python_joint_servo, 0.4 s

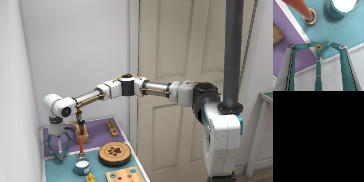R joints 93 31 -89 77 87 -88 -4, 722 -185 815, 0 0 -100, 63 77 0, 25, tips 0 -19 199, 16 9 200, -16 9 199. Torso joints 261. Base. Camera 347 857 1664, 1 -91 -42, -100 -2 2
arm.servo_j([1.617, 0.537, -1.557, 1.346, 1.511, -1.536, -0.074])
arm.gripper.move(0.025)
arm.move_thumb(0.000, -0.019, 0.199)
arm.move_index(0.016, 0.009, 0.200)
arm.move_middle(-0.016, 0.009, 0.199)
torso.move(0.261)
base.move(0.000, 0.000, 0.000)

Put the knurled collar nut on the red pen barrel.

arm.servo_j([1.615, 0.538, -1.563, 1.348, 1.508, -1.527, -0.072])
arm.gripper.move(0.006)
arm.move_thumb(0.000, -0.017, 0.199)
arm.move_index(0.014, 0.008, 0.200)
arm.move_middle(-0.016, 0.008, 0.199)
